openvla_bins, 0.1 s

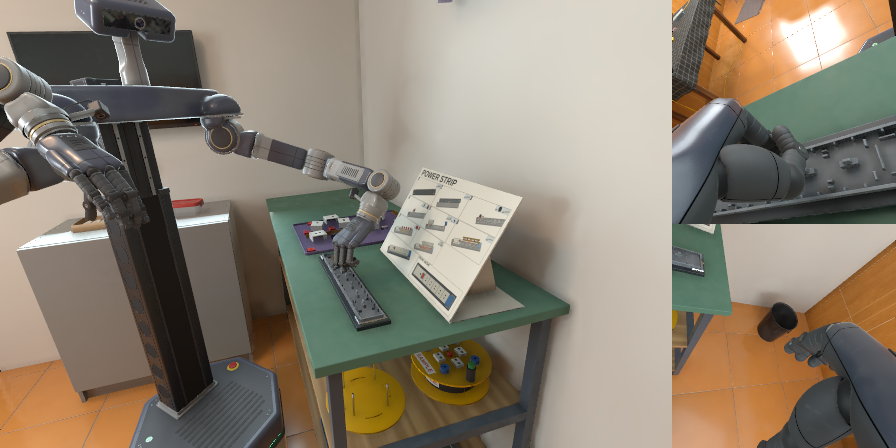R -368 -14 545, 7 94 33, 93 6 -35, 96, tips 15 -12 123, 21 106 124, 4 106 125, -13 107 122, -28 104 102. L 33 114 885, 6 94 34, 85 -23 48, 0, tips 37 -63 87, 17 -56 127, 6 -46 88, -11 -44 89, -29 -46 88. Base. Camera 454, -6 -94 -33

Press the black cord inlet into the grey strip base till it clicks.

128 128 128 128 128 128 255 128 128 128 128 128 128 128 128 128 128 128 128 128 128 128 128 128 128 128 128 128 0 128 128 128 128 128 128 128 128 128 128 128 128 128 128 128 128 128 128
